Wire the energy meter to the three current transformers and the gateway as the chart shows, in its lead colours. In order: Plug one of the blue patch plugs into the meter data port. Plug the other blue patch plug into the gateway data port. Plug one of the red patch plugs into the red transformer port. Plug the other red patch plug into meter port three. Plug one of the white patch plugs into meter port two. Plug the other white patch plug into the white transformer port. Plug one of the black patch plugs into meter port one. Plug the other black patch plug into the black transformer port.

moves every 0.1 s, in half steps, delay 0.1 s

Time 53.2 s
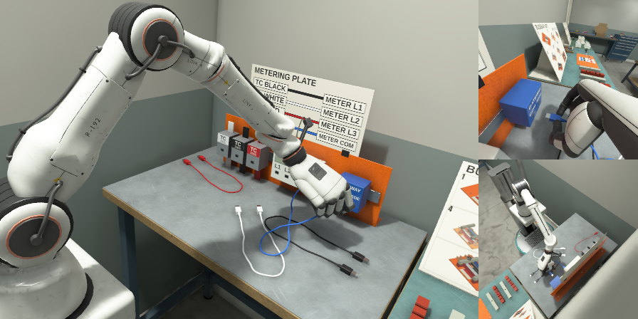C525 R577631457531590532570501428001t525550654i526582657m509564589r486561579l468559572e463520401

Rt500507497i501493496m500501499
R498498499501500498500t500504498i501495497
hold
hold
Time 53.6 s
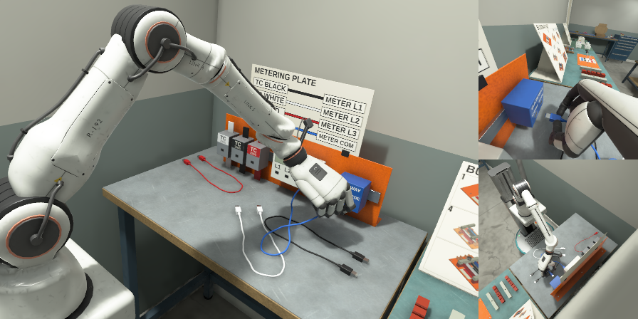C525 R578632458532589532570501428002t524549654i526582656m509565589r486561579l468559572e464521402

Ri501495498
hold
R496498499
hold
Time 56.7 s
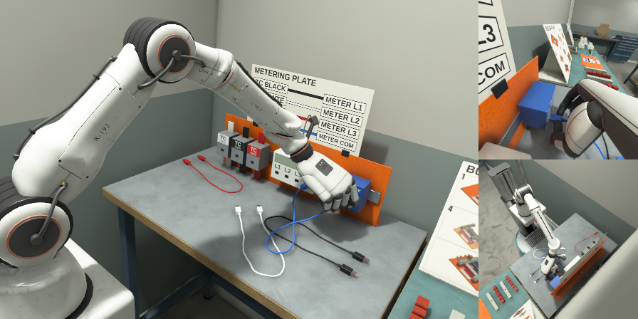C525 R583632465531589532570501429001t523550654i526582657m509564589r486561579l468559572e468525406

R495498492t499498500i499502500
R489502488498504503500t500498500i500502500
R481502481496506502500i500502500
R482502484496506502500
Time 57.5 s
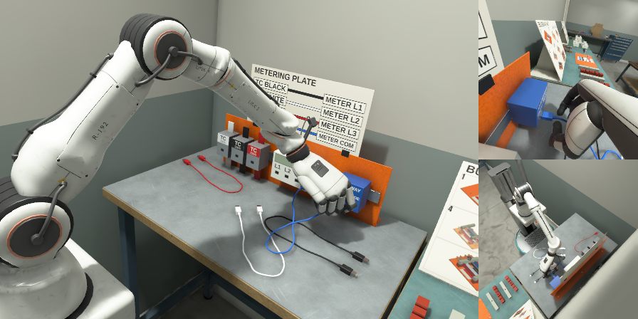C525 R579633460530591528567501426006t524547654i525586657m509563594r486559583l469557575e467524405

Rm500500503r500500505l501499503
Rt500503500i500496499m500499506r500499505l501500505
Rt500505500i501494499
R499500497
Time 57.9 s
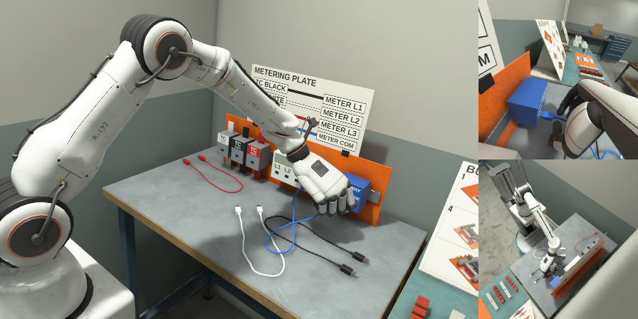C525 R579633461530592527567501426006t524547654i525586657m509562601r486558591l470556581e467524405

Rt500503500i501495500
R498500499t500502500i500495500
R500498500t500502500
Rt500503500i500495500
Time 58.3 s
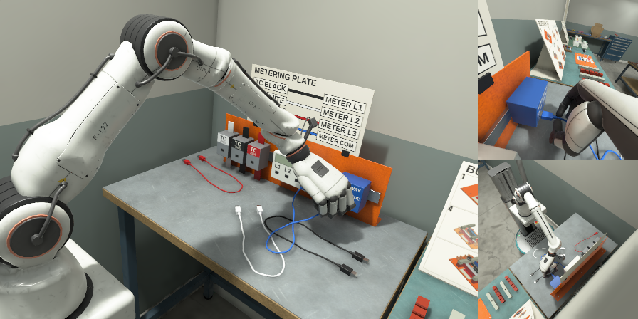C525 R579633460530592527567501426000t524552654i526579657m509562605r486557594l470556585e467524405

R501496503t500504500i501495500
R502496504t500504500i501495500
R505496508t501502499i501497499
R508496513t501507497i501492496m500500497r500501497l500500498
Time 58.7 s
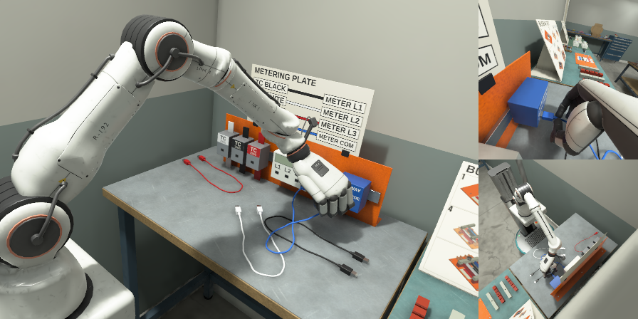C525 R579633461530592527567501425000t523554655i526577658m509562605r486557594l470556585e467525405

R509496515500502500500t503511494i502488493m500499495r500500496l501500496
R511496517500504500500t503513494i502486492r500500496
R512496518501504498500m500500495r500500496l501501496
R511498517m500500495r500500496l501501496
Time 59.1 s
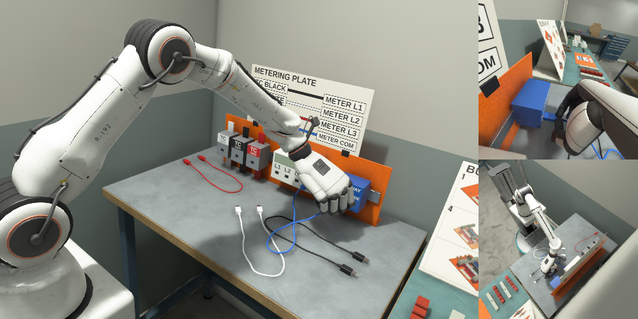C525 R580633463530592526565501424000t522555654i526576657m509561601r486557590l470556581e468527407

R511496517r500500496
Rm500500496r499501496l500501497
R504496505i503487493m500500496r499501496l500501497
R500496500500494500500
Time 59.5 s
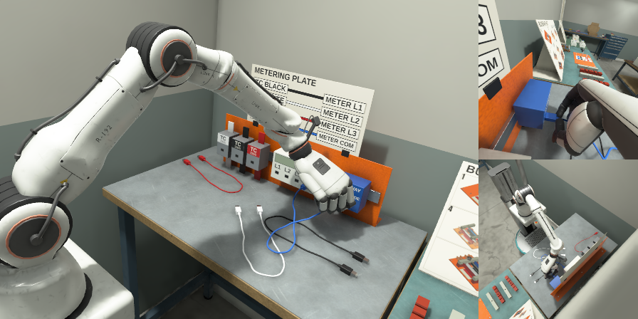C525 R581633463531591526564501423000t520556653i526576657m510562596r486557585l470557577e469528408

R498498496m500501496r500501497l500501497
R496496495500496500500
hold
Rm500501498r499502498l500501499
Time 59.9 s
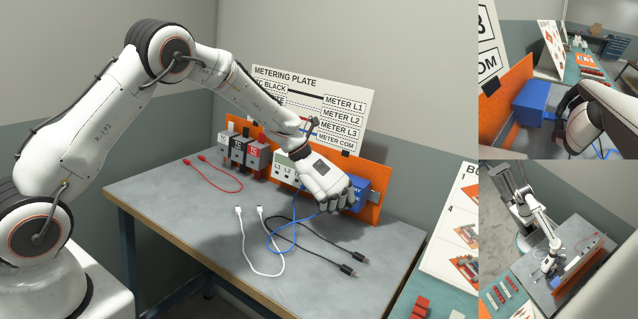C525 R580633463530591527566501425000t522556654i528577658m510563591r486558581l469559574e468526406

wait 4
R498496496
hold
hold
R498494496500498500500r500501500
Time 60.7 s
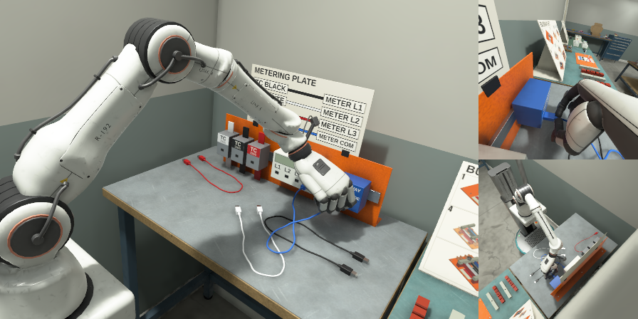C525 R580633462530591527566501425000t522556654i528576658m510564589r485560580l469560573e468526406

Rt503505497i500493494m500499504r500500502l501499502
R496494495t502492501i498506497m499499508r500499505l501498505
R496492495t501485501i497516498m499498515r500497511l501498506
R494486494t501483502i497518499m499499513r500498507l501497509
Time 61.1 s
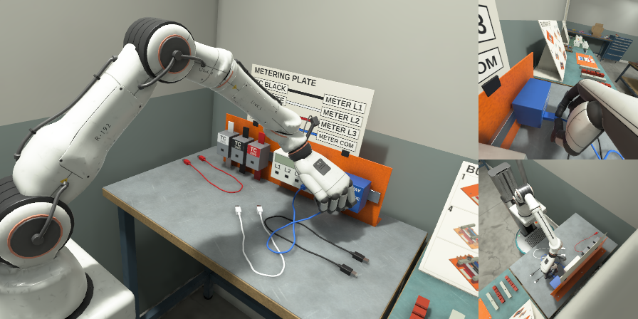C525 R580632462529592527567501426000t523554654i527577657m509563593r486560582l469559575e468525406

R492484495t500489501i497513501m500500508
R484482495t500496500i499504501r500500503l501498504
R475478498500498500500t500500499r500500503l501500502
R457474508500496500500i500499500r500500503
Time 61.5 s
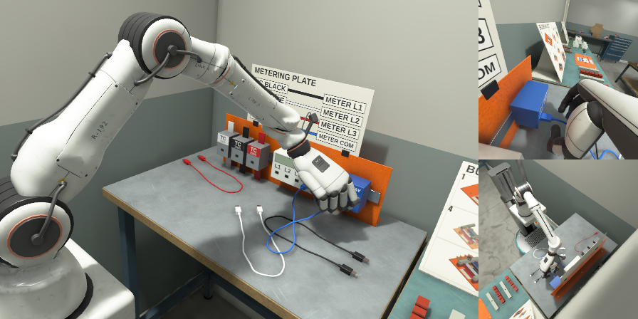C525 R578629461529591528567501426018t524539655i524595656m509562605r486557590l470555583e466523404

R439472517501494498500r500500502
R423476531501492498500r500500502
R413482542500490500500
R410490547500488500500
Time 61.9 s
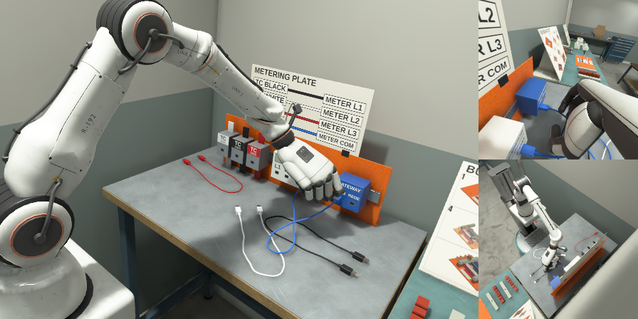C525 R566624465529591530570501429018t524539654i524594657m509562605r486557593l470556584e457517402

R411494549501484498500
R414498552503482499500
R415500554503482499500
R416502555503482499500
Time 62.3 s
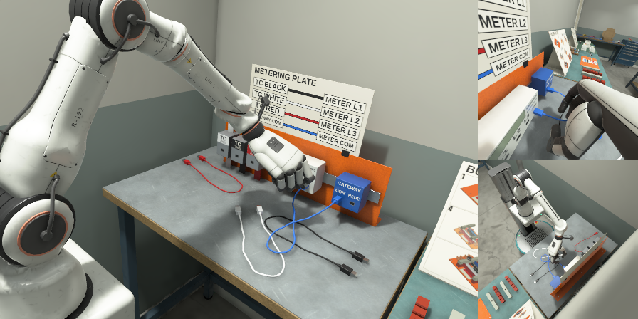C525 R546622477527590533577500437018t524539654i524594657m509562605r486557594l470556585e448513401

R418504556503480499500
R418506556504478501500
R417508558504478501500
R421508559504478501500
